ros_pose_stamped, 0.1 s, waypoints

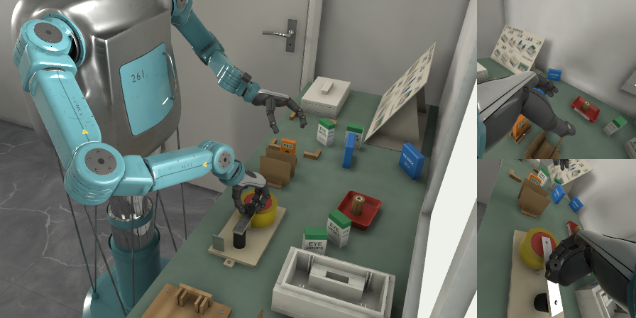R 436 -52 88, -1 -1 -100, 62 79 -1, 22, tips 15 27 124, 24 63 125, 6 66 125. L 443 223 193, 65 -50 -58, -61 -79 0, 79, tips 15 0 125, 21 -94 126, 4 -94 126. Base. Camera 773 -898 846, -33 76 -56, 91 41 2
right_pose: {position: {x: 0.4357, y: -0.0519, z: 0.0884}, orientation: {x: -0.326, y: -0.945, z: 0.004, w: 0.002}}
right_gripper: {position: 0.0223}
right_thumb: {thumb_x: 0.0147, thumb_y: 0.0271, thumb_z: 0.1237}
right_index: {index_x: 0.0240, index_y: 0.0631, index_z: 0.1249}
right_middle: {middle_x: 0.0060, middle_y: 0.0657, middle_z: 0.1255}
left_pose: {position: {x: 0.4430, y: 0.2226, z: 0.1927}, orientation: {x: 0.840, y: -0.288, z: 0.436, w: 0.150}}
left_gripper: {position: 0.0793}
left_thumb: {thumb_x: 0.0152, thumb_y: 0.0003, thumb_z: 0.1247}
left_index: {index_x: 0.0207, index_y: -0.0940, index_z: 0.1259}
left_middle: {middle_x: 0.0039, middle_y: -0.0939, middle_z: 0.1258}
base: {forward: 0.0000, left: 0.0000, turn_left: 0.000}

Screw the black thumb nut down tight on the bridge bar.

right_pose: {position: {x: 0.4367, y: -0.0530, z: 0.0885}, orientation: {x: -0.608, y: -0.794, z: 0.003, w: -0.001}}
right_gripper: {position: 0.0078}
right_thumb: {thumb_x: 0.0168, thumb_y: 0.0442, thumb_z: 0.1187}
right_index: {index_x: 0.0225, index_y: 0.0546, index_z: 0.1223}
right_middle: {middle_x: 0.0056, middle_y: 0.0543, middle_z: 0.1212}
left_pose: {position: {x: 0.4427, y: 0.2218, z: 0.1927}, orientation: {x: 0.840, y: -0.288, z: 0.436, w: 0.150}}
left_gripper: {position: 0.0785}
left_thumb: {thumb_x: 0.0153, thumb_y: 0.0002, thumb_z: 0.1247}
left_index: {index_x: 0.0207, index_y: -0.0942, index_z: 0.1258}
left_middle: {middle_x: 0.0040, middle_y: -0.0941, middle_z: 0.1258}
base: {forward: 0.0000, left: 0.0003, turn_left: 0.000}
